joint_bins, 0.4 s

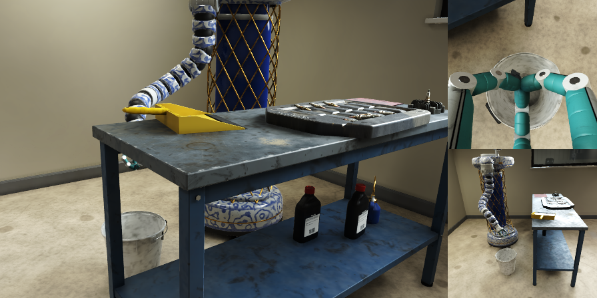R joints -1 0 26 20 73 -16 88, 701 -382 523, 64 20 -74, -9 -94 -33, 0, tips 0 -10 132, 6 3 133, -7 4 132. Torso joints 465. Camera 2146 178 1031, -96 -12 -26, -13 99 3

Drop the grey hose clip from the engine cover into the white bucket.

133 127 126 128 129 131 136 1 128 128 128 128 128 128 128 128 128 128
